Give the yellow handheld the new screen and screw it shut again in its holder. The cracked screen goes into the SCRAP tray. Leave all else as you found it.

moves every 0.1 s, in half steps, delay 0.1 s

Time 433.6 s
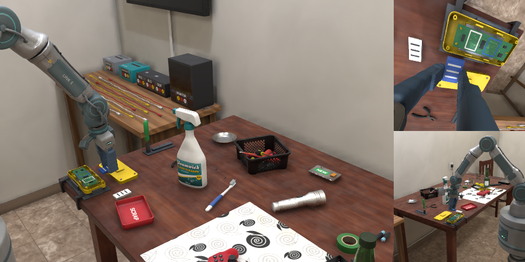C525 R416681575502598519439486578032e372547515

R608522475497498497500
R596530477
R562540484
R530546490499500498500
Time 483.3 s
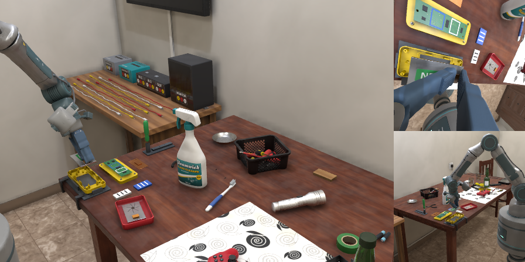C525 R401672565534590475554459427009e353542522

R495560497
R497532497
hold
hold
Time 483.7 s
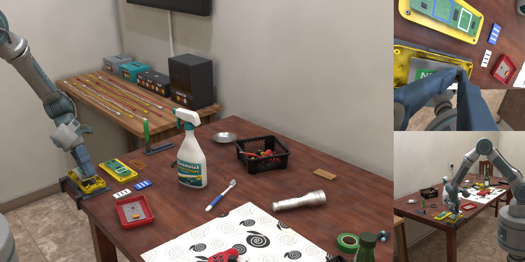C525 R401684565535590475554459427009e356549529

hold
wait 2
R498498501
hold
R498498501
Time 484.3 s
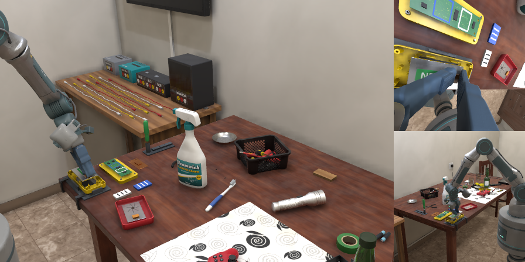C525 R401683565535590475554459426009e356548529

hold
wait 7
R503500495
R506502492497500499500
R504506494
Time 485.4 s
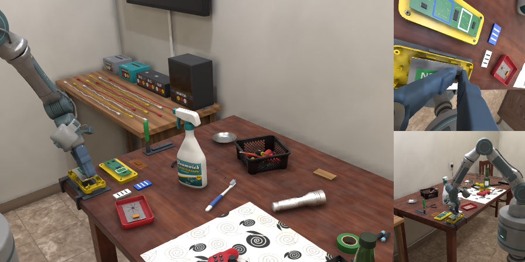C525 R401684565535590475554459426009e356549530

R501510497
R497514499
R497516497
R497514499
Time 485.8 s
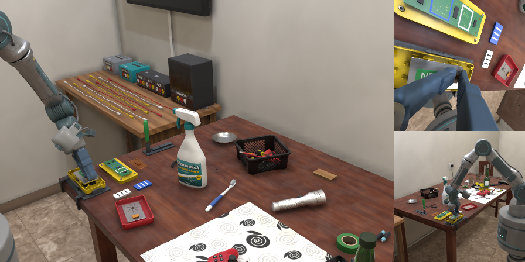C525 R402686565535590474554458427009e357550531

R499512498
R499508498
R497508499
hold
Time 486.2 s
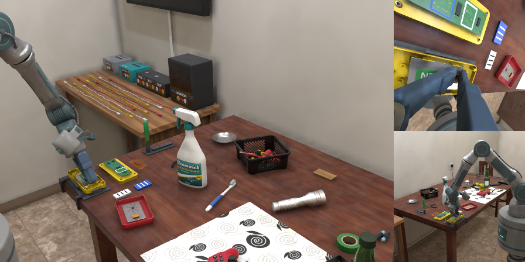C525 R402689565535590474554458427009e358552533

hold
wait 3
R499498498502500499505
hold
hold
